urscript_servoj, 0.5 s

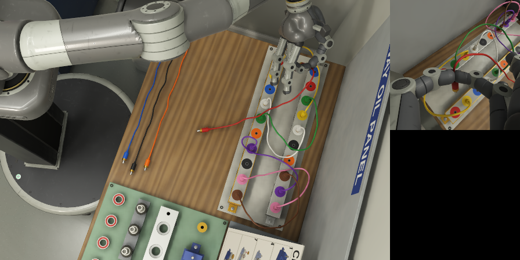R joints -1 73 49 61 118 -101 53, 803 127 157, 34 -59 -73, -82 -57 8, 0, tips 0 -12 159, 30 94 176, 0 7 161, -30 95 176. Torso joints 870. Base. Camera 543 -364 1408, -2 23 -97, 99 10 0
servoj([-0.0212, 1.2697, 0.8538, 1.0705, 2.0624, -1.7545, 0.9300])
rq_move(255)
set_thumb([0.000, -0.012, 0.159])
set_index([0.030, 0.094, 0.176])
set_middle([0.000, 0.007, 0.161])
set_ring([-0.030, 0.095, 0.176])
set_torso([0.870])
set_base([0.000, 0.000, 0.0000])

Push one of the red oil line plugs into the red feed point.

servoj([-0.0549, 1.3769, 0.7686, 1.0329, 1.7235, -1.6291, 0.8284])
rq_move(254)
set_thumb([0.000, -0.002, 0.153])
set_index([0.030, 0.095, 0.176])
set_middle([0.000, -0.009, 0.151])
set_ring([-0.030, 0.095, 0.177])
set_torso([0.872])
set_base([0.000, 0.000, -0.0004])
